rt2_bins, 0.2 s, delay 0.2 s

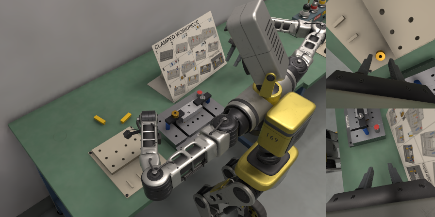R 351 -259 150, 4 50 -86, 100 -8 0, 41. L 294 342 52, 0 0 -100, 64 -77 0, 46. Base. Camera -303 875 1185, 48 -48 -74, -71 -71 1

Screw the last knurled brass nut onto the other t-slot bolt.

0 128 128 128 128 128 128 160 128 128 127 128 128 128 148 128 128 128
